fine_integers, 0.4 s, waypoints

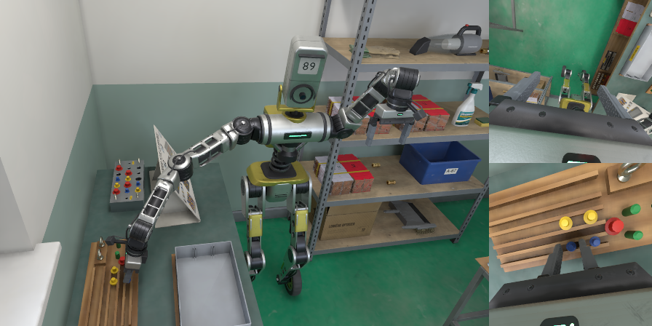R 429 -686 52, 0 -31 -95, -100 1 0, 32. L 437 160 546, 0 0 -100, 0 -100 0, 110. Base. Camera 1326 -538 1109, -80 21 -56, 21 97 7
42909,-68627,5155,20470,-20612,3269,3228,43735,16044,54551,-31412,4,4,11000,0,0,0

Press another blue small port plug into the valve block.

42896,-68636,4173,20470,-20622,3274,3228,43719,16039,54560,-31411,4,2,11000,-8,-11,-2
